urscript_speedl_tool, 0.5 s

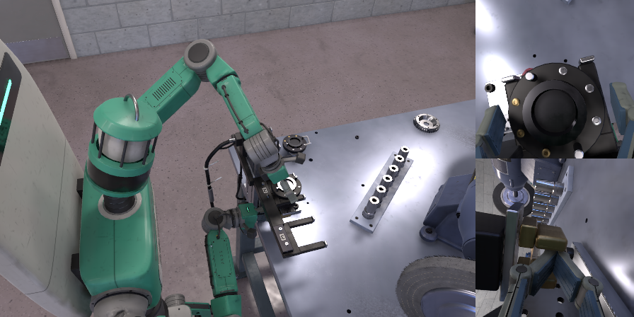R 147 1108 785, 96 12 27, -12 99 -3, 0. L 169 982 793, 44 89 11, 24 0 -97, 101. Base. Camera 1172, 1 74 68, 100 -1 0

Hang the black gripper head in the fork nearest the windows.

speedl(in_tool([-0.001, -0.008, 0.065, 0.00, 0.00, 0.00]), a=5) # right
rq_move(255) # right
speedl(in_tool([-0.001, -0.001, 0.002, 0.00, 0.00, 0.00]), a=5) # left
rq_move(89) # left
set_base([0.000, 0.000, 0.000])
